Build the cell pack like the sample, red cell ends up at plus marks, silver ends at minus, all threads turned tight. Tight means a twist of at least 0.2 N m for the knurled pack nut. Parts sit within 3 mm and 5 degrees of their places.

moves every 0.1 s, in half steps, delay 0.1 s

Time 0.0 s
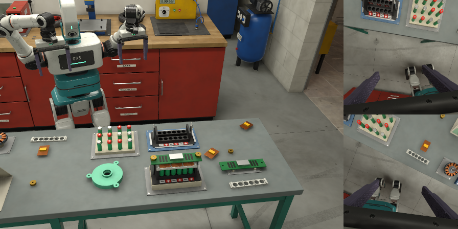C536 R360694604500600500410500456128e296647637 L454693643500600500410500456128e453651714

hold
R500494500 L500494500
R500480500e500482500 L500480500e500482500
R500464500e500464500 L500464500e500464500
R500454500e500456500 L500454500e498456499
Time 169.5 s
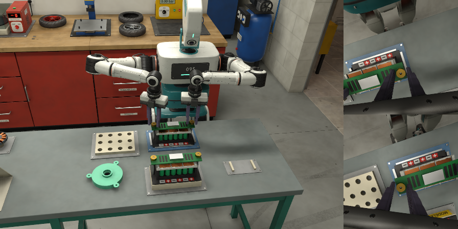C536 R486746571500600500598500479034e414675593 L534746578500600500600500508034e609681587

R500500500500398500500e498506499 L500500500500398500500
R500500500500398500500 L500500500501396498500e501478505
R500500500500396500500 L500498500500396500500
R500500500500396500500 L500498500500398500500
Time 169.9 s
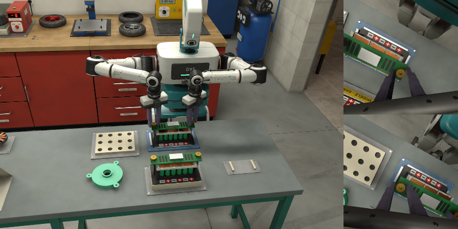C536 R486746571500600500584500555034e413676592 L535746578500600500564500577034e609677588

R500500500500398500500 L500500500500398500500e499480506
R500500500500398500500 L500500500500398500500
R500500500500398500500e498506499 L500500500501398498500e496476507
R500500500500398500500 L500500500501398498500
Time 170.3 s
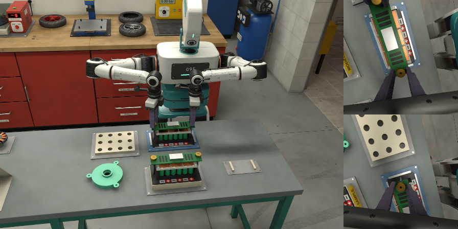C536 R486746571500600500520500598034e413679591 L535746578500600499491500600034e609673590

R500500500500396500500 L500500500500396500500
R500500500500396500500e498506499 L500500500500396500500e497474510
R500500500500398500500 L500500500500398500500
R500500500500398500500 L500500500500398500500
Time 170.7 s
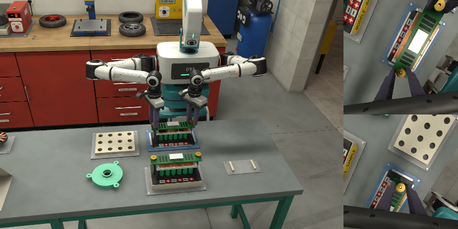C536 R486746571500600500444500583034e413681591 L535746578500600500423500564034e608667591

R500500500500398500500e501506498 L500500500500398500500e493474512
R498500499500398500500 L500500500500398500500
R500500500500396500500 L500500500500398500500
R500500500500396500500e502506497 L500500500500396500500e489468514
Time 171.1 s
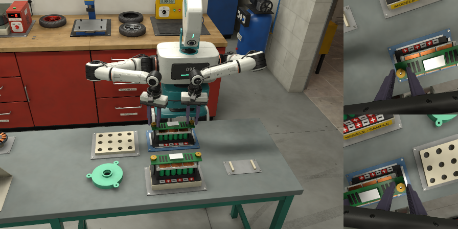C536 R486746571500600500402500519034e413682591 L535746578500600500400500490034e606662594

R500500500500398500500 L500500500500396500500
R499500502500398500500 L499500502500398500500
R500500500500398500500e501504498 L502500501500398500500e484470518
R500502500499404502500 L500498500500404500500
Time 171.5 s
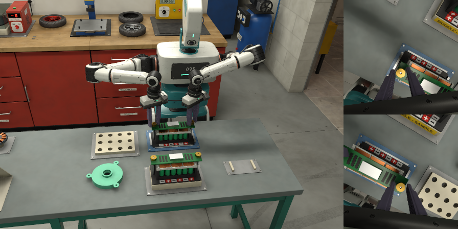C536 R485746571500600500417500444034e413685590 L534746578500600500437500422034e603655597

R500500500499440502500 L500498500500442500500
R500500500500480500500 L500500500500480500500
hold
hold
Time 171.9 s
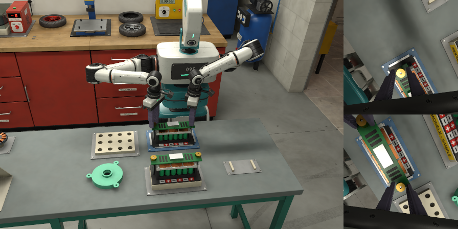C536 R485746571500600500451500413034e413685590 L535746578500600500478500402034e601651599

R500500500500500500482 L500500500500502500482
hold
hold
hold
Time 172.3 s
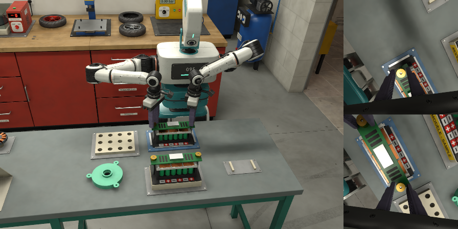C536 R485746571500600500451500413034e413685590 L535746578500600500478500402034e601651599

hold
hold
R500500500500508500500 L500500500500508500500
R500500500500544500500 L500500500500544500500
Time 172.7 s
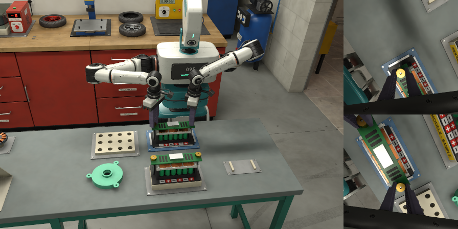C536 R485746571500600500451500413025e413685590 L535746578500600500478500402025e601651599

R500500500500584500500 L500500500500582500500e513522487
R500500500500600500500 L500500500500600500500
R500500500500602500500e501488503 L500500500500604500500
R500500500500602500500 L500500500502602501500
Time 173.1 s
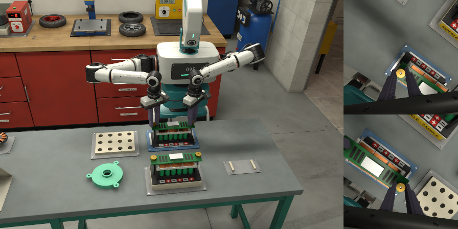C536 R486746571500600500414500449025e413685590 L535746578501600500432500427025e603656597

R500500500500604500500 L500500500502602501500e513528487
R500500500500604500500 L500500500500604500500
R500500500500602500500e502492501 L500500500500604500500
R500500500500604500500 L500500500500602500500
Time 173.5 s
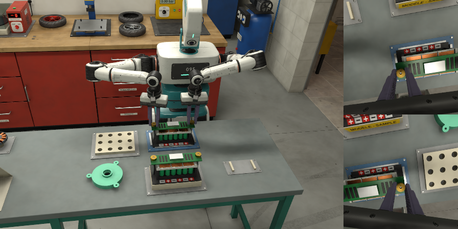C536 R486746571500600500403500526025e413683590 L535746578500600500400500497024e606662593

R500500500500604500500e501488503 L500500500500602500500e508524491
R498500499502602501500 L500500500502604501500
R498500499502602501500 L500500500502604501500e507522492
R500500500500604500500 L500500500500602500500
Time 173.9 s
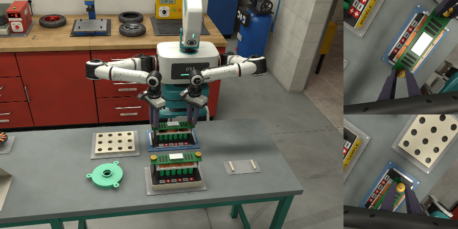C536 R486746571500600500450500587025e413680591 L535746578500600500428500569024e608669591

R500500500500604500500 L500500500500602500500
R500500500500604500500e501488503 L500500500500604500500e506522494
R500500500500604500500 L500500500500604500500
R499500502502602501500 L500500500502604501500e505518496
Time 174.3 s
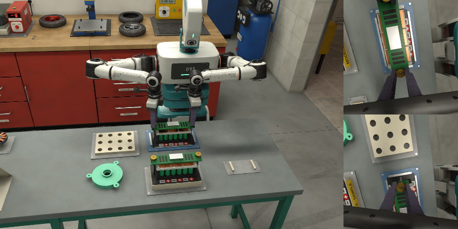C536 R486746571500600500527500596025e413679591 L535746578500600500498500600024e608673589

R499500502502602501500 L500500500502602501500
R499500502500604500500e501486505 L500500500500602500500
R499500502500604500500 L500500500500604500500
R500500500500604500500 L500500500500604500500e500516496
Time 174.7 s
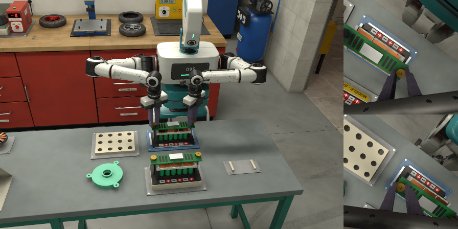C536 R486746571500600500587500549025e413677592 L535746578500600500570500572024e609678588

R500500500500602500500 L500500500500602500500
R500500500500602500500 L500500500500602500500
R500500500501604498500e501488505 L500500500502604501500e501514498
R500500500501604498500 L500500500502604501500
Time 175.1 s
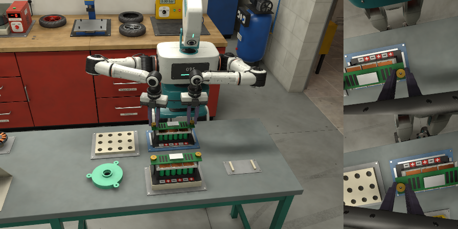C536 R485746571500600500596500472025e414675593 L535746578500600500600500501024e609682587

R500500500500604500500 L500500500500604500500
R500500500500602500500 L500500500499604502500e501512498
R500500500500596500500 L500500500500596500500
R500500500500560500500 L500500500500558500500
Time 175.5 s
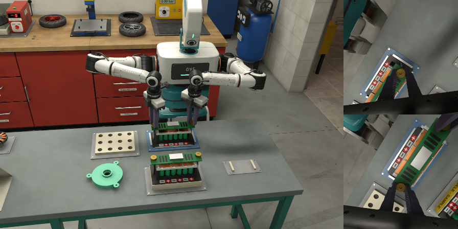C536 R485746571500600500548500412025e414672593 L535746578500600500570500429024e609685586

L500500500500520500500
hold
R500500500500500500500
R500500500500500500510 L500500500500500500510
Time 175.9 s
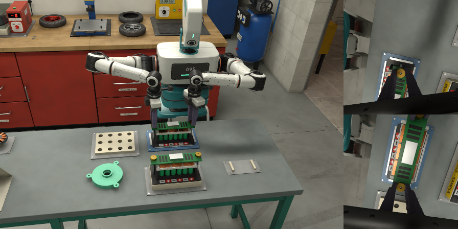C536 R485746571500600500523500403025e414672594 L535746578500600500549500413024e609686586

R500500500500500500509
hold
hold
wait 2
R500500500500492500500 L500500500500492500500
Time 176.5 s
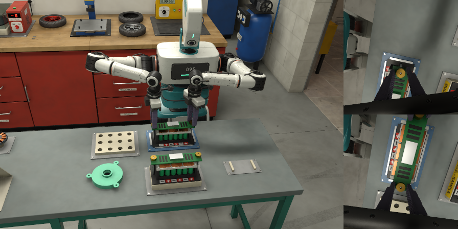C536 R485746571500600500523500403034e414672594 L535746578500600500549500413034e609686586

R500500500500456500500e500498500 L500500500500456500500
R500500500500418500500 L500500500500418500500
R500500500500400500500 L500500500500400500500e502484504
R500500500500398500500 L500500500500396500500
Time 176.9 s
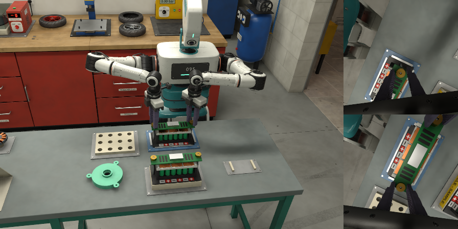C536 R485746571500600500553500415034e414672593 L535746578500600500575500434034e609685586

R500500500500398500500e499508497 L500500500500396500500
R500500500500396500500 L500500500500398500500
R500500500500396500500 L500500500500398500500e502482504
R500500500500398500500 L500500500500396500500
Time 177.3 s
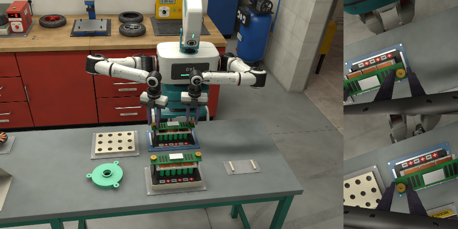C536 R485746571500600500598500478034e414675593 L535747578500600500600500506034e609682587

R500500500500398500500 L500500500500396500500
R500500500500396500500e498508499 L500500500500398500500e500482504
R500500500500396500500 L500500500500398500500
R500500500500398500500 L500500500500396500500
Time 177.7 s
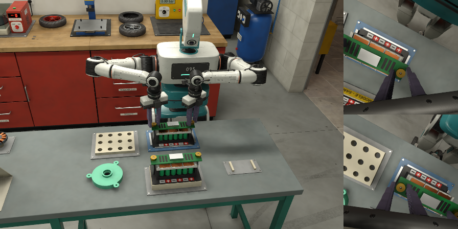C536 R486746571500600500584500554034e413677592 L535747578500600500565500576034e609678588

R500500500501398498500e498508499 L500500500501396498500e496478507
R500500500501398498500 L500500500500398500500
R500500500500396500500 L500498500500398500500
R500500500500396500500e499506497 L500500500500396500500e496476507
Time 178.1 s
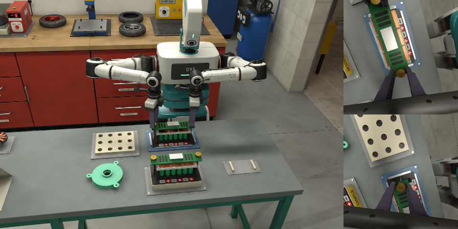C536 R485746571500600500521500598034e413679591 L535747578500600500492500600034e609673589

R500500500500398500500 L500500500500396500500
R500500500500398500500 L499500502500398500500e495474509
R500500500500396500500 L500500500500398500500
R500500500500396500500 L500500500500398500500
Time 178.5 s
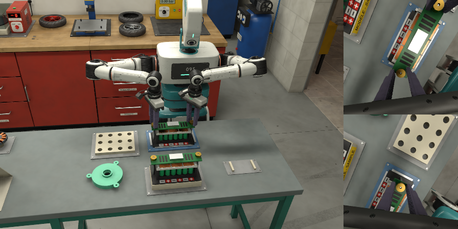C536 R485746571500600500445500584034e413681591 L535747578500600499423500564034e608668591

R500500500500398500500e499504502 L500500500502396501500e494474510
R500500500500398500500 L500500500502396501500
R500500500500398500500 L500500500500398500500
R500500500500396500500 L500500500500398500500e487470513
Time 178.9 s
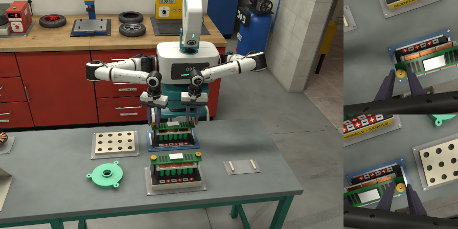C536 R486746571500600500402500520034e413682590 L535747578500600500400500491034e606662593

R500500500500396500500 L500500500500396500500
R499500502500398500500e500502500 L500498500500396500500
R500500500500398500500 L500500500500398500500
R500500500500404500500 L500500500500406500500e484470518
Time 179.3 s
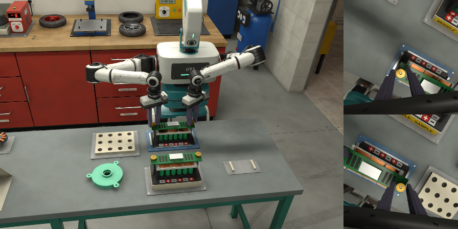C536 R485746571500600500417500444034e413684590 L535747578500600500437500422034e604656596

R500500500500440500500 L502500501500442500500
L500498500500480500500
hold
R501500498500500500500
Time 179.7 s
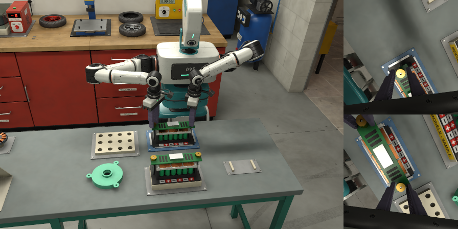C536 R485746571500600500451500413034e413685590 L535746578500600500478500402034e601652599

hold
R500500500
R500500500500500500482 L500500500500500500482
hold
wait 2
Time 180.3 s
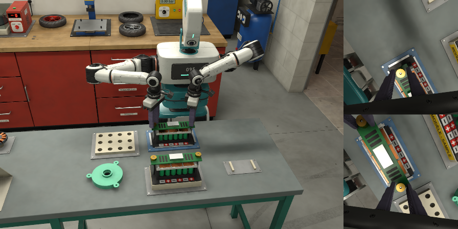C536 R486746571500600500451500413034e413685590 L535746578500600500478500403026e601652599

hold
hold
R500500500500508500500 L500500500500508500500
R500500500500544500500 L500500500500544500500
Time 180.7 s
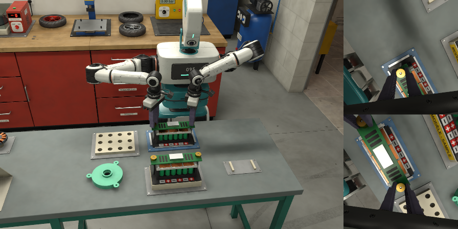C536 R486746571500600500451500413025e413685590 L535746578500600500478500403025e601652599

R500500500500584500500e498490503 L500500500500582500500
R500500500500600500500 L500500500500600500500
R500500500500602500500 L500500500500602500500e514528485
R500500500500602500500 L500500500502602501500
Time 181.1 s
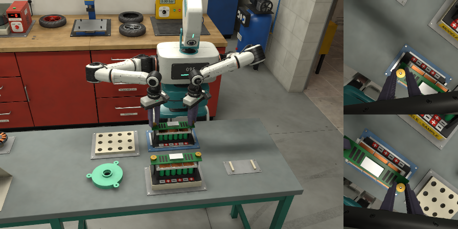C536 R486746571500600500414500450025e413684590 L535746578500600500432500427025e604657596

R500500500500604500500 L500500500502604501500
R500500500500604500500e501488503 L500500500500604500500e509526489
R500500500500602500500 L500500500500602500500
R500500500500602500500 L500500500500602500500e508524491
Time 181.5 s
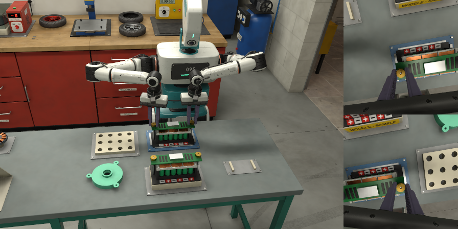C536 R486746571500600500403500526025e413682590 L535746578500600500400500497025e606663593

R500500500500604500500 L500500500500604500500
R500500500500604500500e501490503 L500500500502604501500e508524491
R500500500500604500500 L500500500502602501500
R500500500502604501500 L500500500500602500500
